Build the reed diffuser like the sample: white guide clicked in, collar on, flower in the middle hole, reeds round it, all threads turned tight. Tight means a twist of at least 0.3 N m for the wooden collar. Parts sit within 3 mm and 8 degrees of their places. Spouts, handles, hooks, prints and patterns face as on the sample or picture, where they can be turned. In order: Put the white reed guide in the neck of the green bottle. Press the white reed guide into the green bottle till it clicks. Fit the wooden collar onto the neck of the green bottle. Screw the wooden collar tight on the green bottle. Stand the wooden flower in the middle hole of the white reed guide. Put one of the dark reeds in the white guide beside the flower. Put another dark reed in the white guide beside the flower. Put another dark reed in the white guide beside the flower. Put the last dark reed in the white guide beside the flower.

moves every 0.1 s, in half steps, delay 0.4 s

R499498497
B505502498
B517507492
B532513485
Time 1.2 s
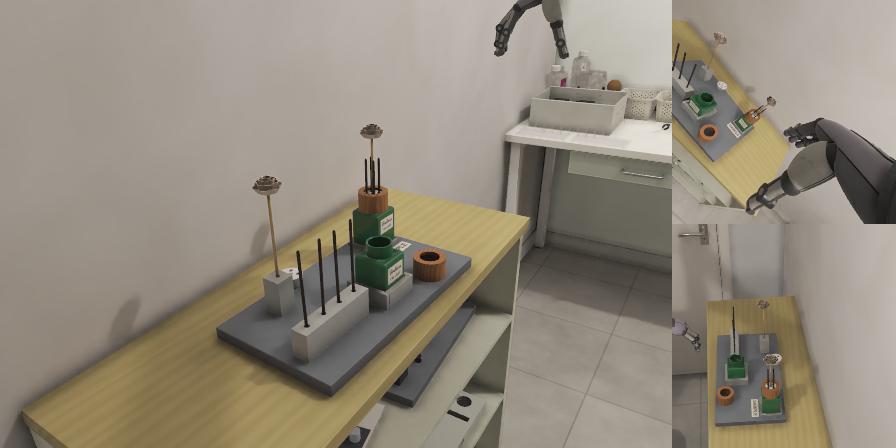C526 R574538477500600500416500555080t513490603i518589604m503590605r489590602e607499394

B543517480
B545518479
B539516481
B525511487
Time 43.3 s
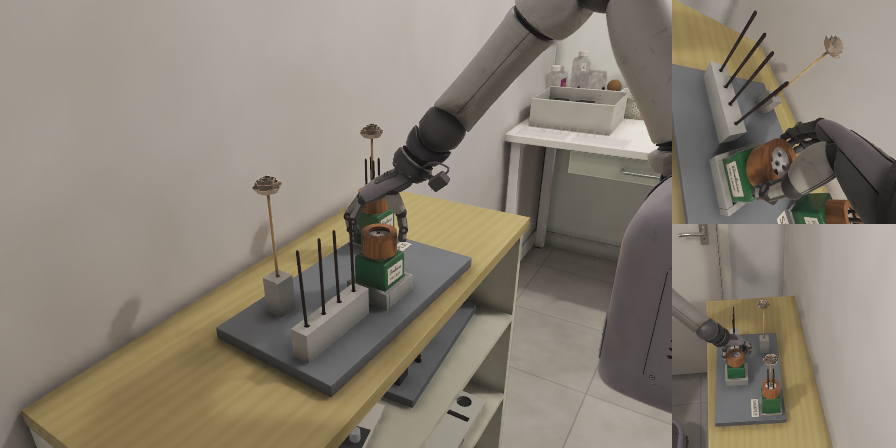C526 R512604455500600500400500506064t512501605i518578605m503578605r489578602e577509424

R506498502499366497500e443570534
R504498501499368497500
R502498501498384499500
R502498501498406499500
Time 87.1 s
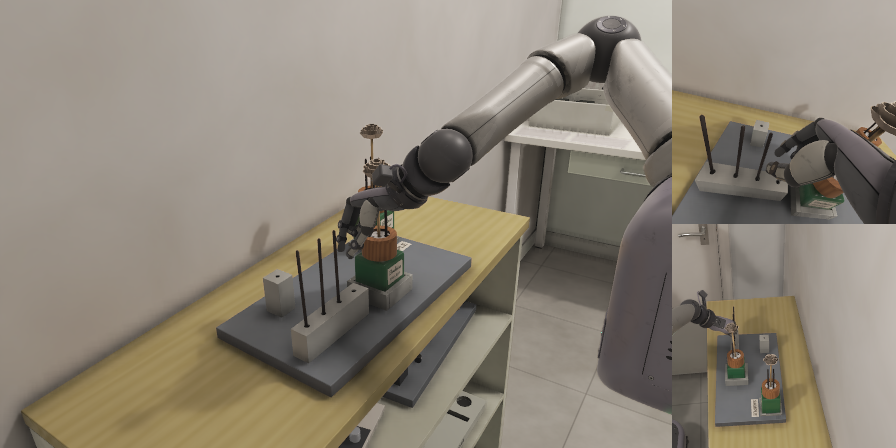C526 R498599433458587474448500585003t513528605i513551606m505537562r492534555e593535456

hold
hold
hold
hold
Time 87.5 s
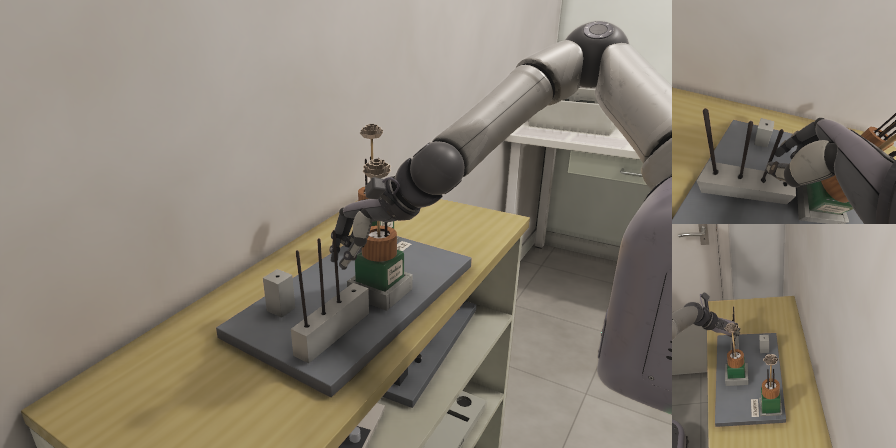C526 R497602432457586473447500585003t513528605i513551606m505537562r492534555e590537456

R495498494
R492498491
hold
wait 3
Rt500505500i500495500
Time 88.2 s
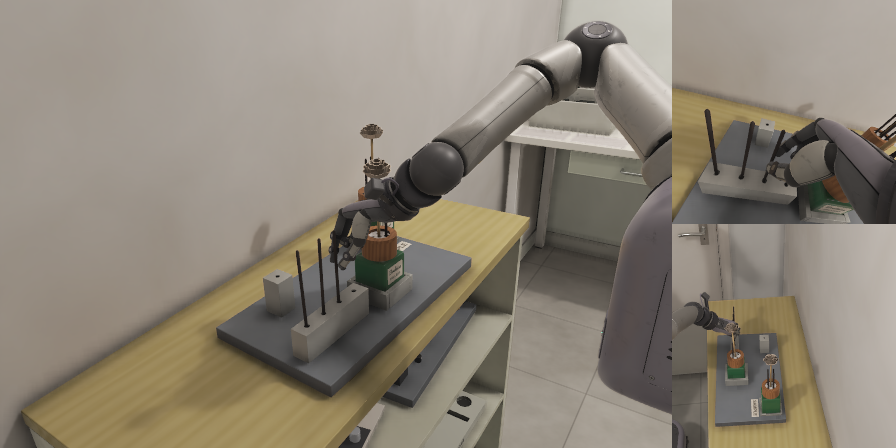C526 R496602432457586473447500585003t513528605i513551606m505537562r492534555e590537456

Rt500506500
Ri500494500
Rt500506500i501494500
Rt500502499i500497499
R499500497
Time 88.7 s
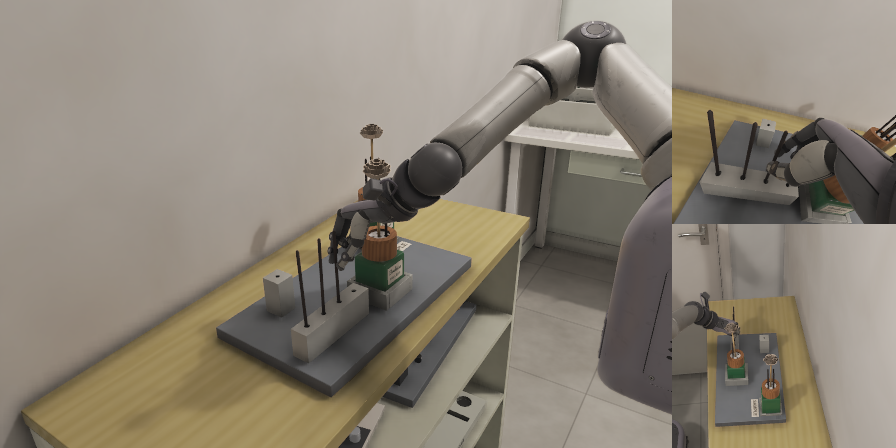C526 R496602431457586473447500585001t513530605i513549606m505537562r492534555e589537456

Ri500499499m500500499r500500499
Ri500500499
hold
hold
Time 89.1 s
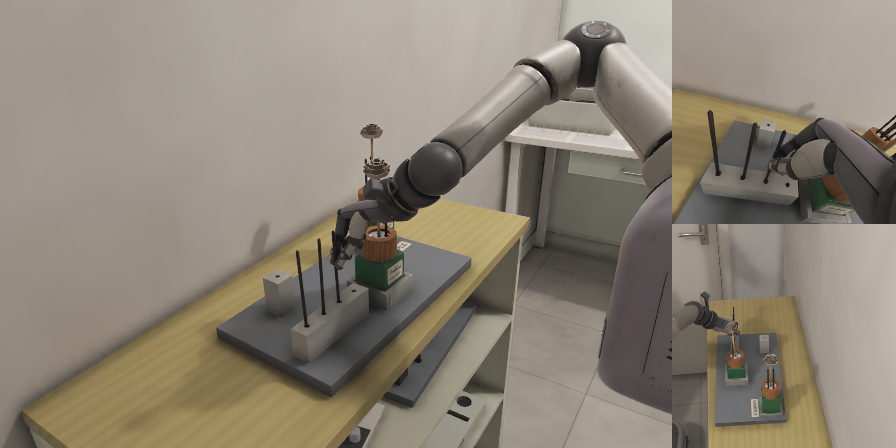C526 R496602431457586473447500585000t512532605i514545606m505537562r492534555e589537456

R499480497
R499462496e511486497
R497438495e517476493
R497422495e520472490
R495414496500498500500
R489412503500492500500
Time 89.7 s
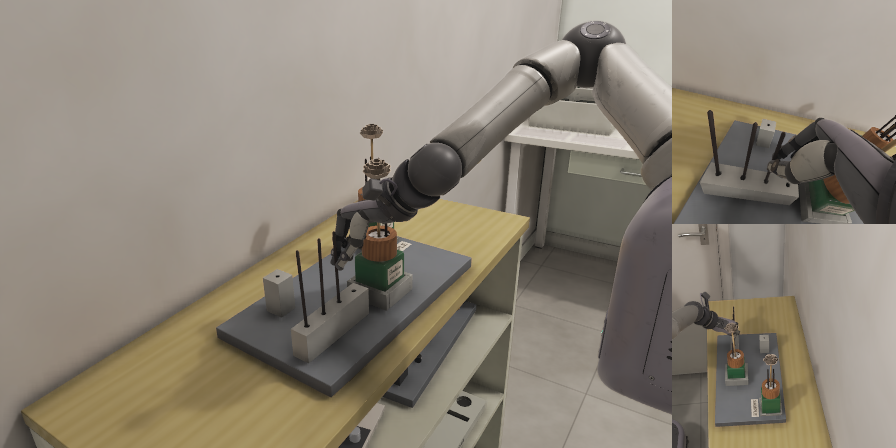C526 R496602431457586473447500585000t512531605i514544606m505537561r492534554e589536456

R481416519496480501500
R476420543492468504500
R484432577490460505500
R500444605489456507500
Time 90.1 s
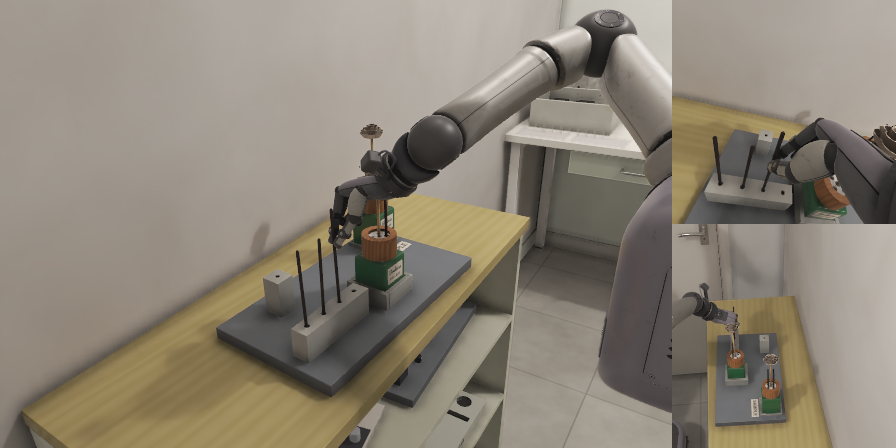C526 R495591431457586473447500585000t512531605i514544606m505537561r492534554e592532454

R521456620489454507500
R537466621489452507500
R556476608489450507500
R570484591489450507500
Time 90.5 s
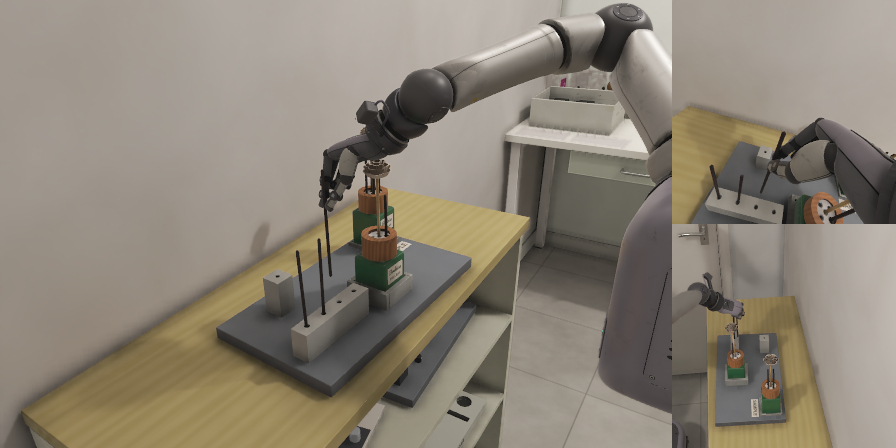C526 R492578436461585465436503577000t512531605i514544606m505537561r492534554e597532455

R581492576489450509500
R583496562489454509500
R566502536492464506500
R543506509495476503500
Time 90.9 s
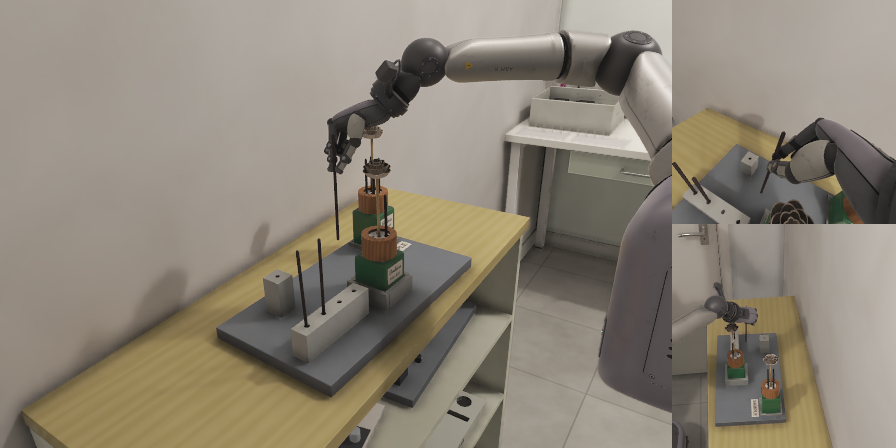C526 R497572455469581450419505558000t512531605i514544606m505537561r492534554e605543460

R521506494
R507504492
hold
hold
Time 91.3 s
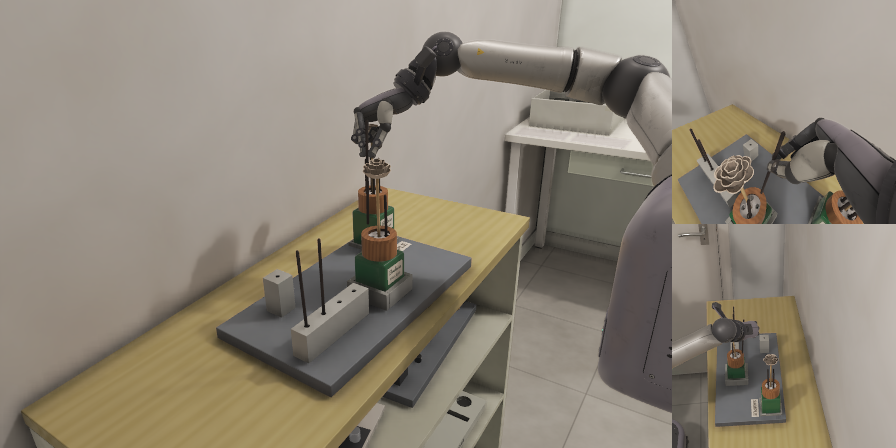C526 R510572466480577439407505536000t512531605i514544606m505537561r492534554e610551462

hold
hold
hold
hold
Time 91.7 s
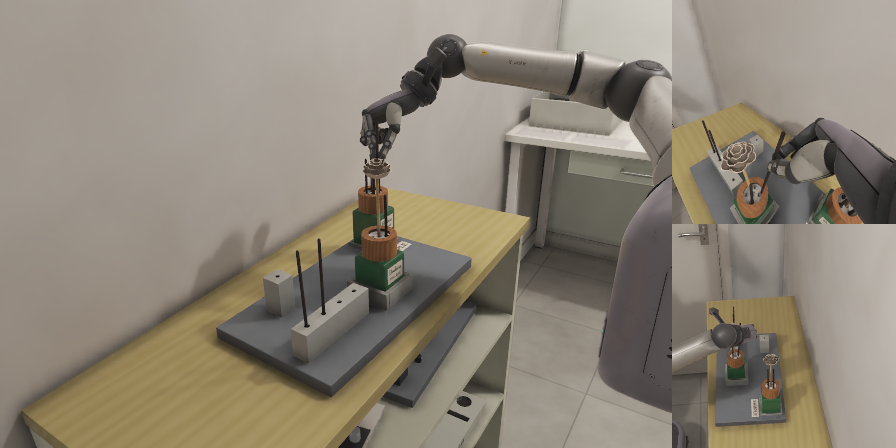C526 R513573466483576437405505531000t512531605i514544606m505537561r492534554e612552462

R500504494
R499510491
R499514489
R499514491
R498514493502500501500
R499514496
R499510496
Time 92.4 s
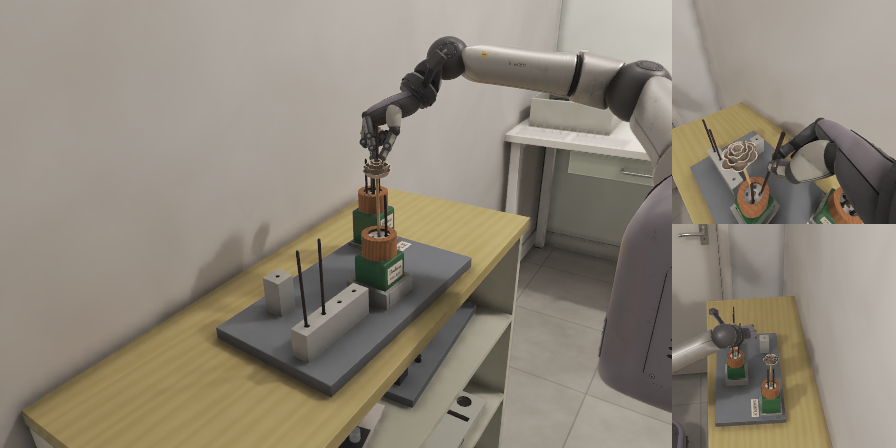C526 R512573465483576437405505531000t512531605i514544606m505537561r492534554e612552462

hold
hold
hold
hold
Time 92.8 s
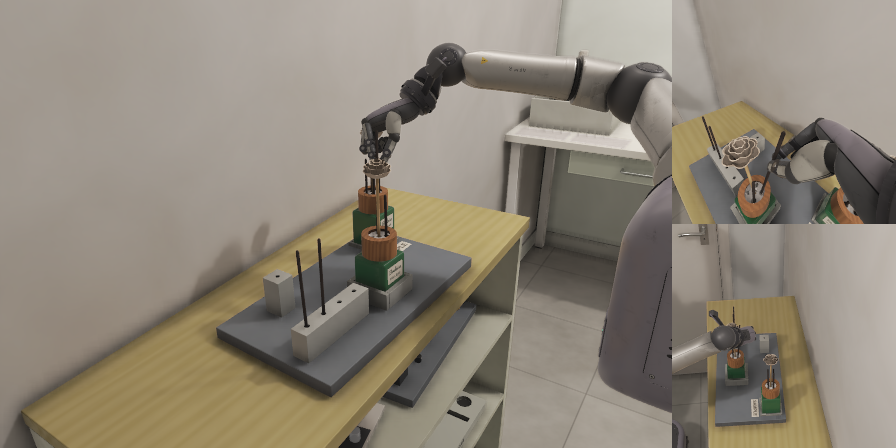C526 R512576465483576438405504531000t512531605i514544606m505537561r492534554e612553463

R499504491504500499500
R498510487509500499500
R499522483511500499500
R499530483509500499500
R498540487506500500500
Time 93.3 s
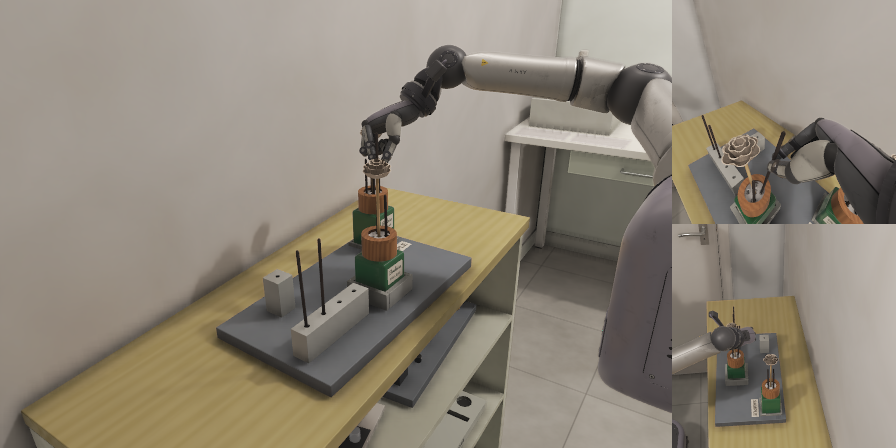C526 R512577464483576438405504531000t512531605i514544606m505537561r492534554e612553463

R499548489504500499500
R499554491504500499500
R499556491504500499500
R499560489506500500500
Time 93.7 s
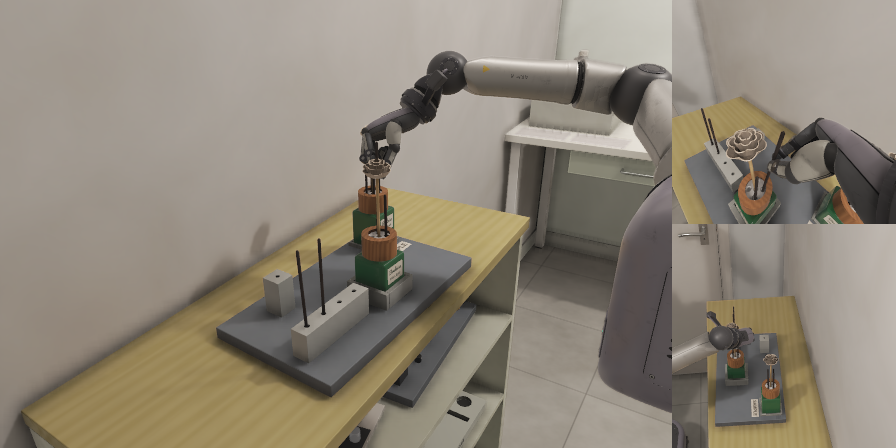C526 R512580462484580442405503531000t512531605i514544606m505537561r492534554e613554463

R499562489509500499500
R499558489509500499500
R499550491509500499500
R500534494
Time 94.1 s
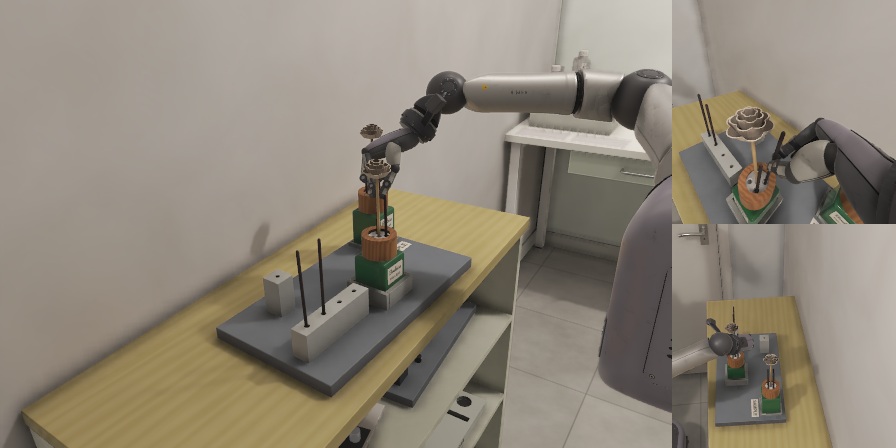C526 R512589461484581444405503531000t512531605i514544606m505537561r492534554e614556463

hold
R499504496502500501500
hold
hold
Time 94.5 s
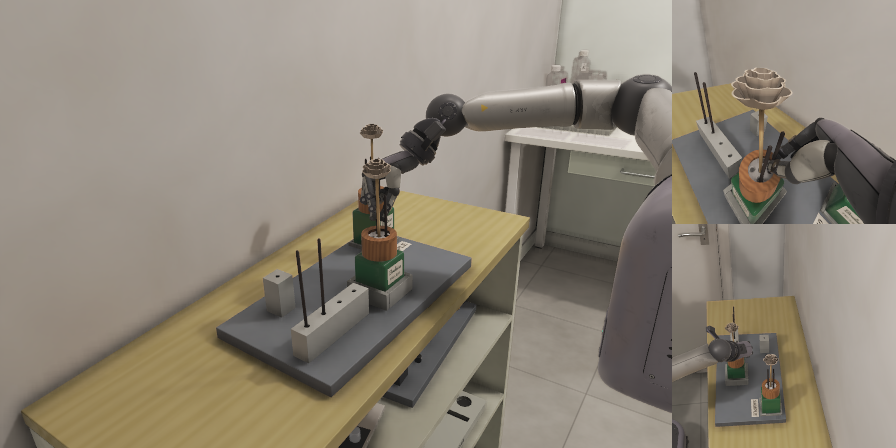C526 R512598460484584447405502532000t512531605i514544606m505537561r492534554e614558463

hold
Rt501503499
Rt501502500
Rt500499500
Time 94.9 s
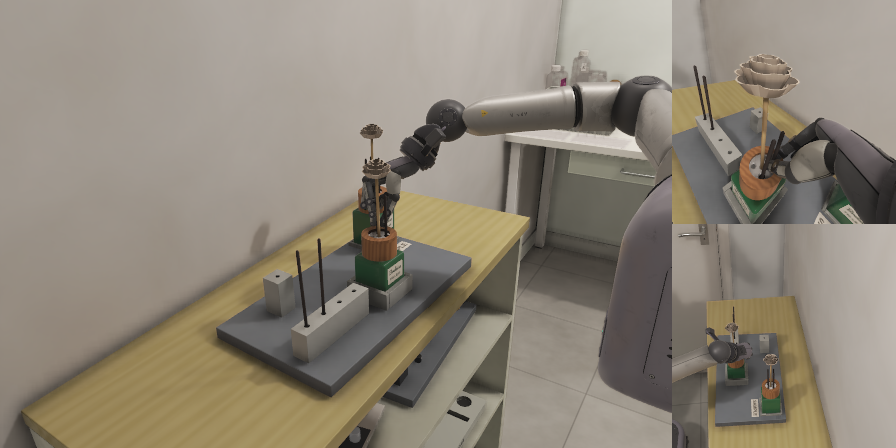C526 R512600460484584448405502532000t512531605i514544606m505537561r492534554e614558463

Rt500499500i500502501
Rt500498500i500504501
Rt500497500i499506501
Rt500495499i499509500
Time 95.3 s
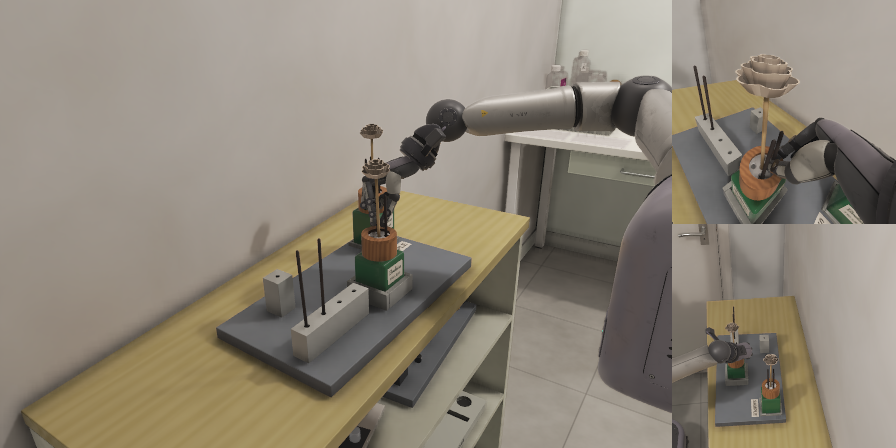C526 R512600460484584448405502532000t512530605i514544606m505537561r492534554e614558463

Rt500498500i499507500m500500501r500500501
Rt500501499
Ri500502499
Rr500500501
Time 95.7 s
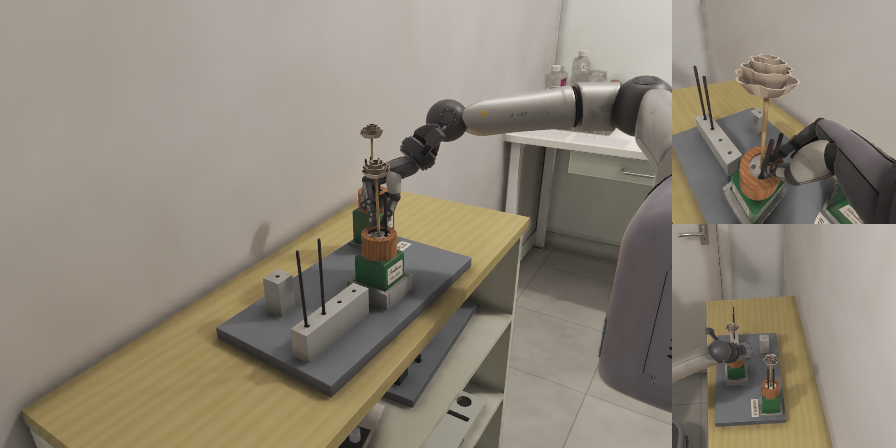C526 R512600460484584448405502532001t512527605i514545606m505537561r492534554e614558463

hold
hold
R500498500
R503490511
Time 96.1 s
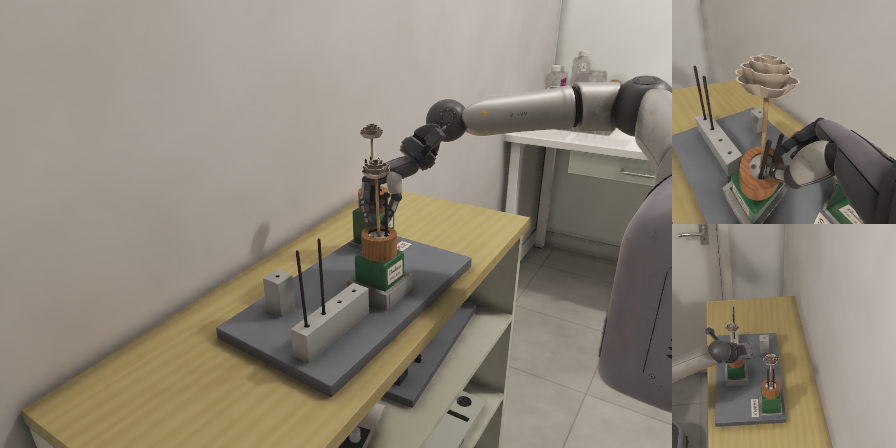C526 R512600460484584448405502531004t512527604i513551605m505537562r492534555e614558463

R504482522502500501500
R491472522511498499500
R472466514520498496500
R449458503533496494500
R432454495542494492500
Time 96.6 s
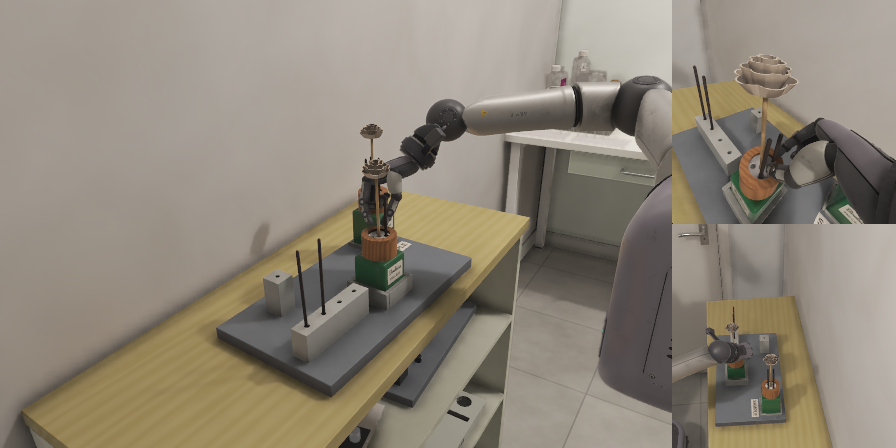C526 R512600461484584448405502531004t512527604i513551605m505537562r492534556e614558463

R423450490547492490500
R422450488549492490500
R425454478551494491500
R432460468551494491500
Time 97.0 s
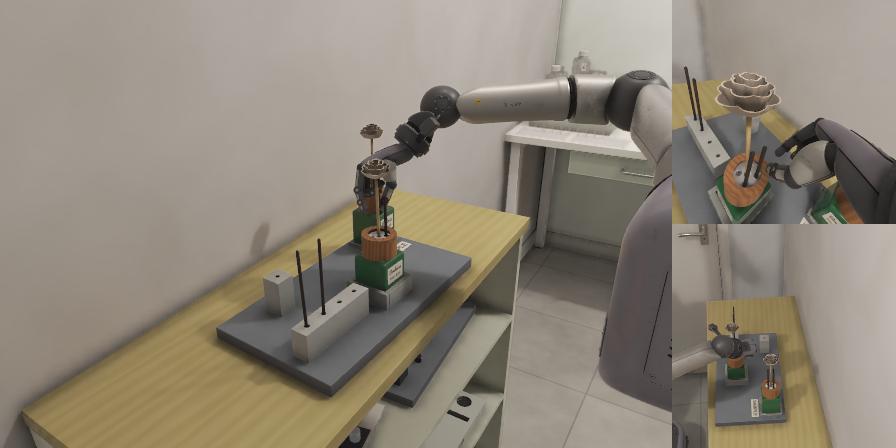C526 R509595464486588456405500531004t512527604i513551605m505537562r492534556e611555463

R442466444551492491500
R453474422551492491500
R465484399551492491500
R474492383550492493500
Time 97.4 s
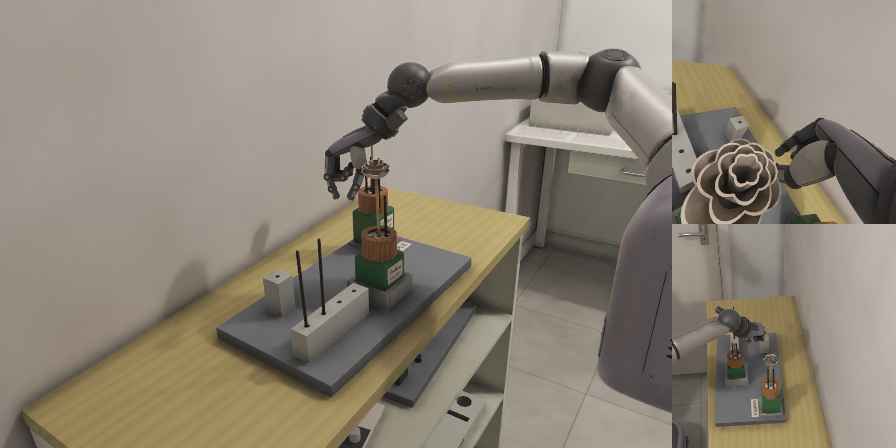C526 R497588463492598480403498526004t512527604i513551605m505537562r492534556e597546461

R479496374550492493500
R482500371550492493500
R482500371551492491500
R484502371549492490500
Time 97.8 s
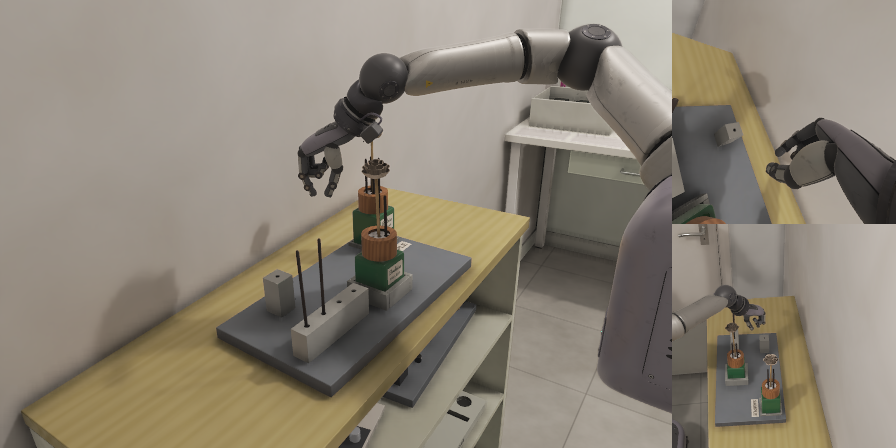C526 R488583452499599511402496521004t512527604i513551605m505537562r492534556e585534453

R484504371549494490500
R484508378549494490500
R488524398551492491500
R491540424551492491500
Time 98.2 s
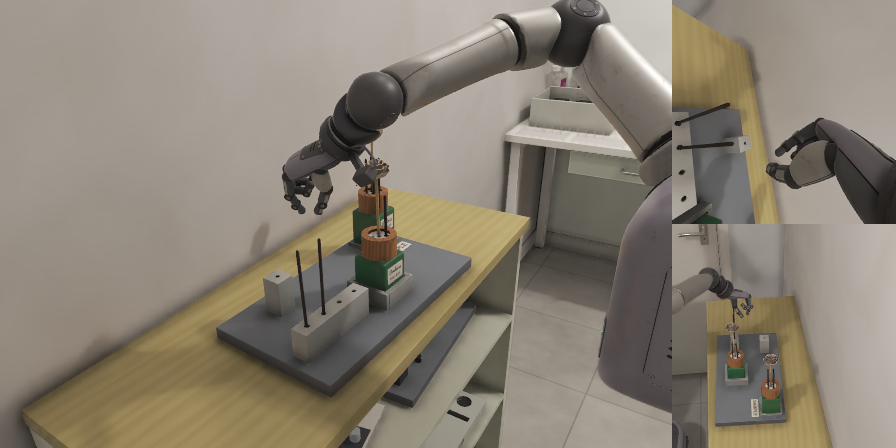C526 R486583435501594535401495516004t512527604i513551605m505537562r492534556e576526445

R495558455549492492500
R498570479544494493500
R500570494533494494500e451532455
R501562504523496495500
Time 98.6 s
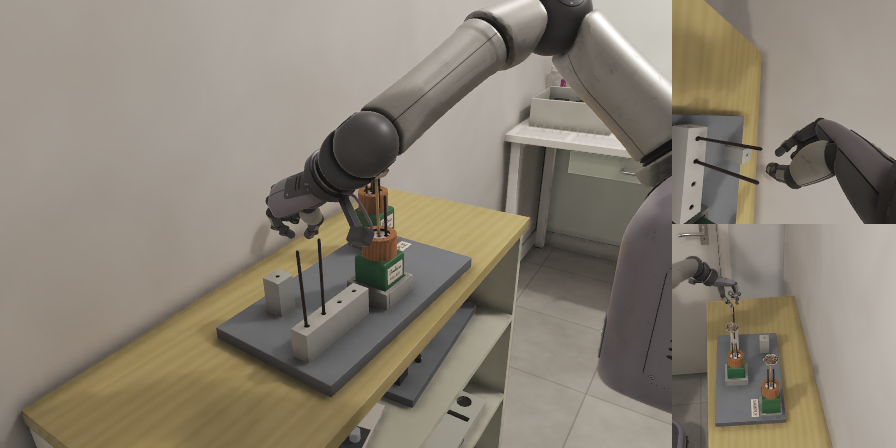C526 R483585415504578562401497510004t512527604i513551605m505537562r492534556e560520423

R501554511
R502544515
R503530511
R503516505
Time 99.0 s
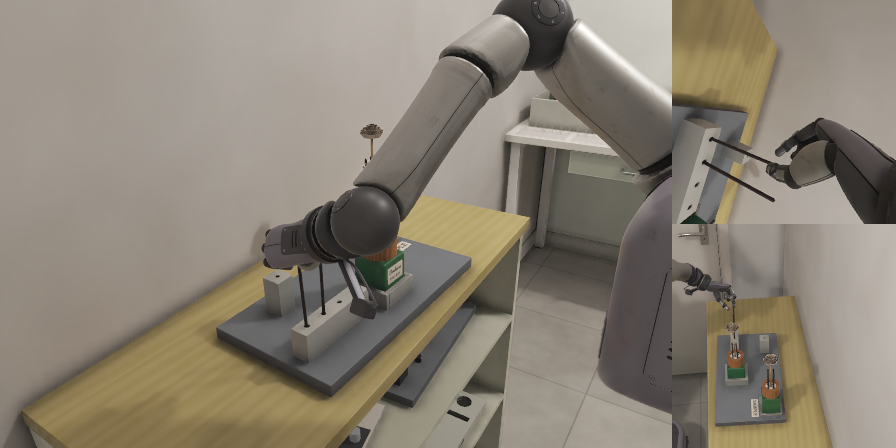C526 R483594411505563577400499507004t512527604i513551605m505537562r492534556e553523415

R502506501
hold
hold
hold
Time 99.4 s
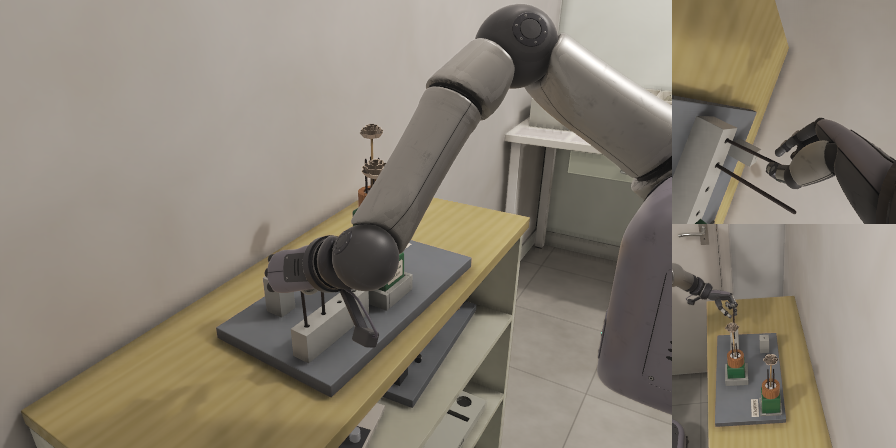C526 R483601414505559581400500506004t512527604i513551605m505537562r492534556e549527414

hold
hold
hold
R502498501
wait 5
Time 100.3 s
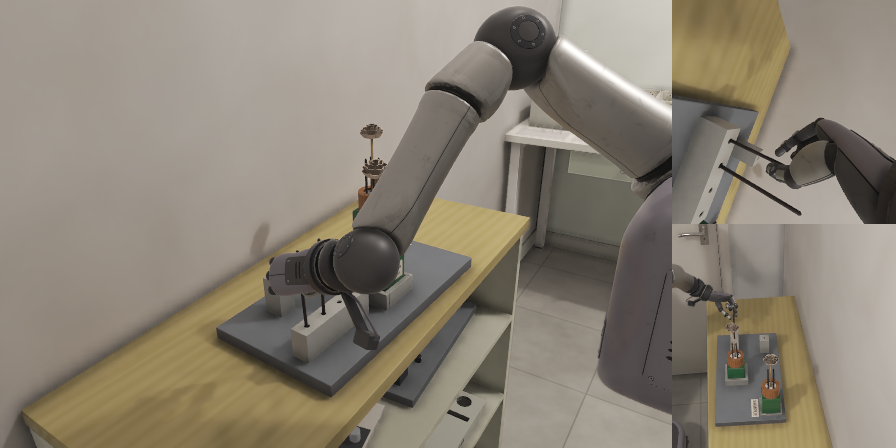C526 R483602414505559580400500506004t512527604i513551605m505537562r492534556e549527414

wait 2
R501498503
R500500506
hold
R501500504
hold
R500498500
hold
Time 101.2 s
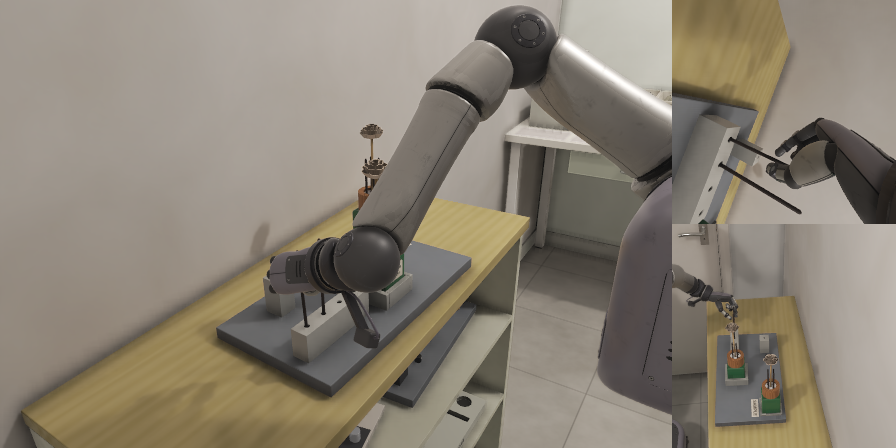C526 R483602415505559580400500506004t512527604i513551605m505537562r492534556e550527415

hold
Rt500504500i500496500
hold
Ri500496500
Rt500504500i500495500
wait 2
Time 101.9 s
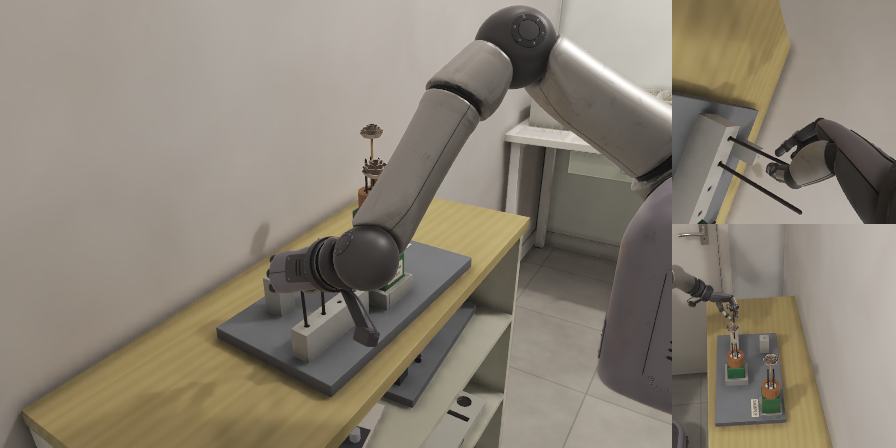C526 R483602415505559580400500506003t512528604i513551605m505537562r492534556e550527415

Rt501500500i500499499r500500499
Rm500500499
hold
hold
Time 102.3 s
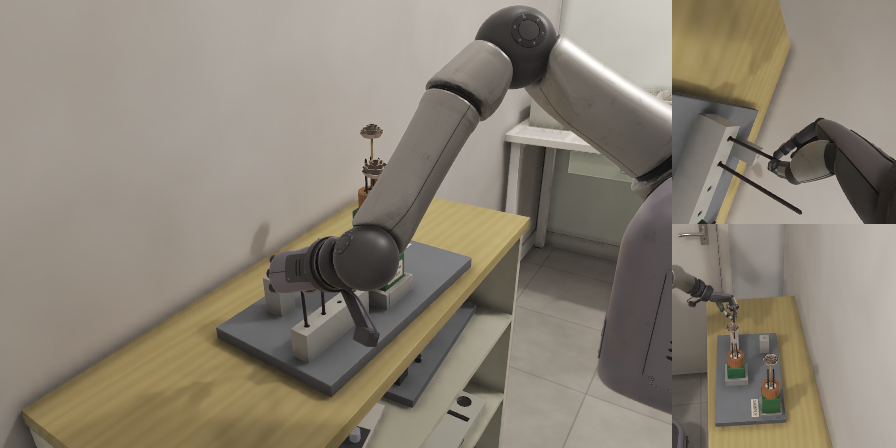C526 R483602415505559580400500506000t512532604i513547606m505537562r492534556e550527415

Rt500502499i500499500
Rr500500499
hold
Ri500498500
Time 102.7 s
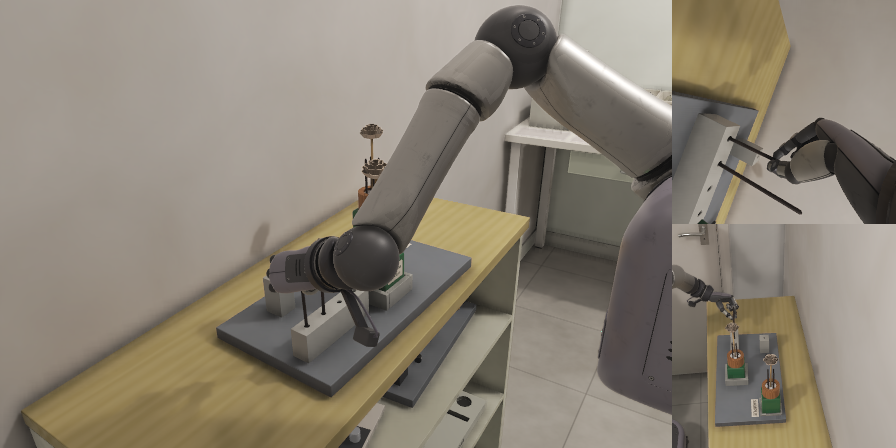C526 R483602415505559580400500506000t513531605i514546605m505537561r492534555e550527415

hold
hold
Ri501497499
Rt500502500m500500499
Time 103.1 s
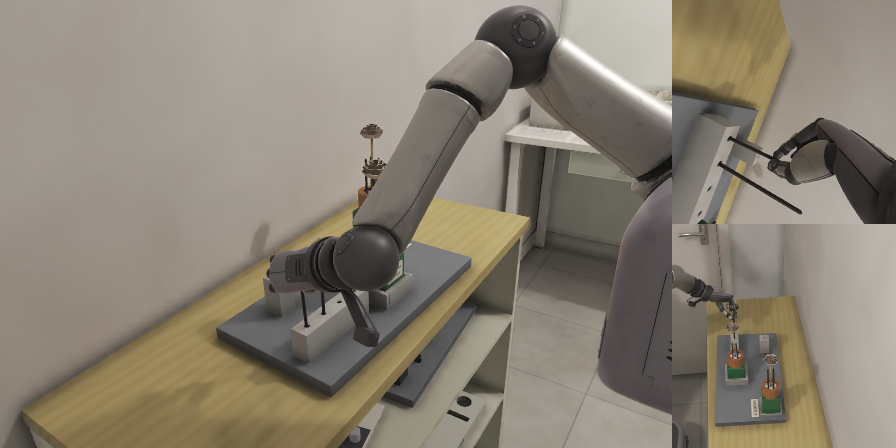C526 R483602415505559580400500506000t513532604i513547606m505537561r492534554e550527415

Rt500503500i501497499r500500499
Rm500500498
Rt500504499
hold
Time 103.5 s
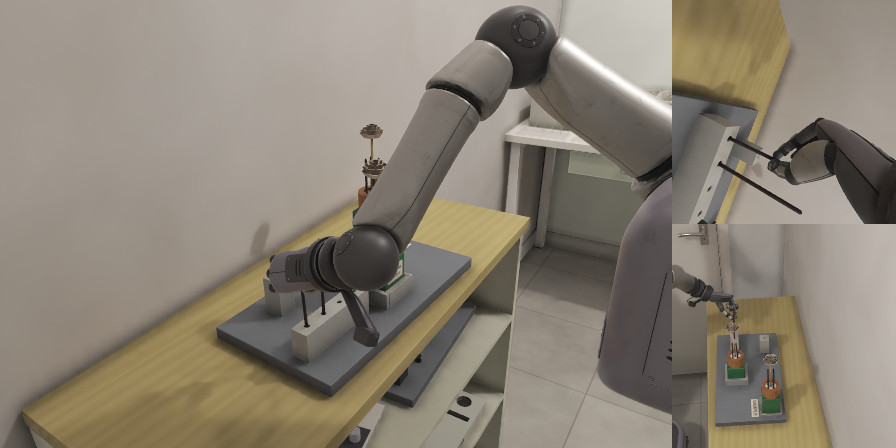C526 R483602415505559580400500506000t513531604i514546606m505537561r492534554e550527415

hold
R501482498t501502499
R501464498
R501440498i500498499
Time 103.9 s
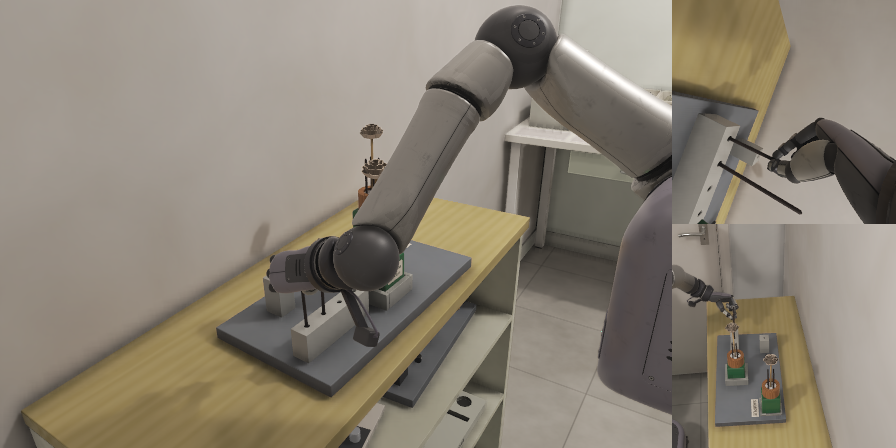C526 R483602415505559580400500506000t512532605i514546606m505537559r492534553e550527415

R503426499502500501500m500500501
R510420501t500502500
R523424505503498503500r500500501
R553442519506496506500
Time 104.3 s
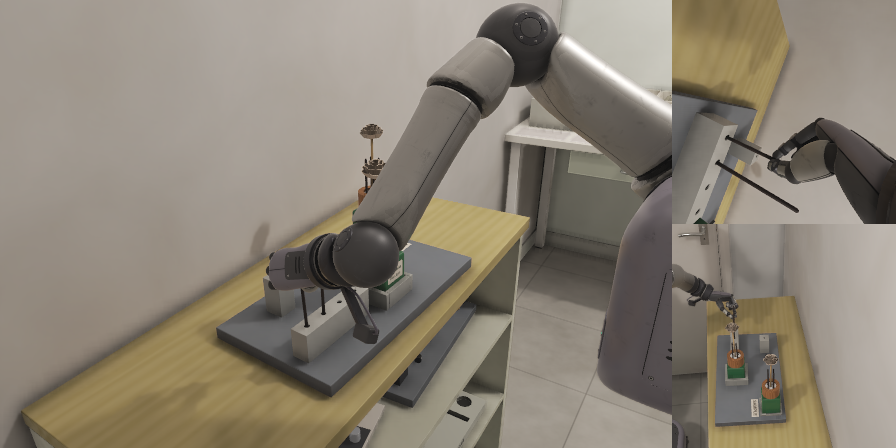C526 R483599415505559580400500506000t513532604i514546606m505537559r492534553e551525415

R581458534508494507500
R593464557510492509500e589458551
R592460575512492510500
R585454588512492510500
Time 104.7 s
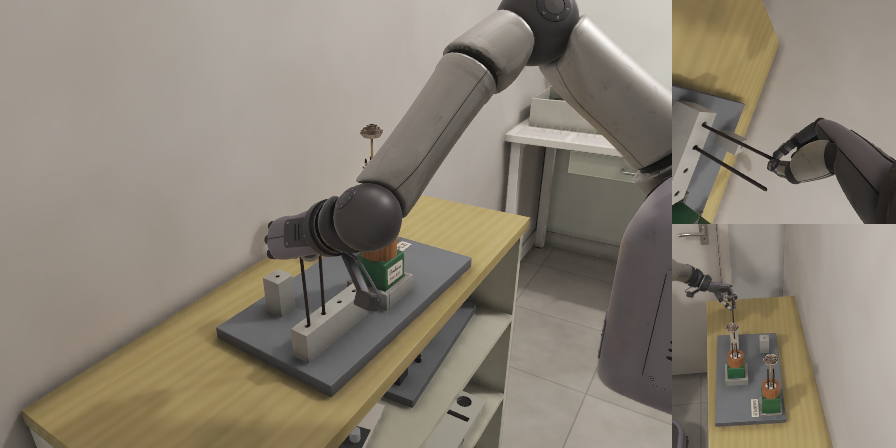C526 R484588415504559581400500506000t513531605i514546605m505537560r492534553e556520416

R582452593512492510500
R579452590512492510500
R572458584512492510500e623500556
R554472569508494507500
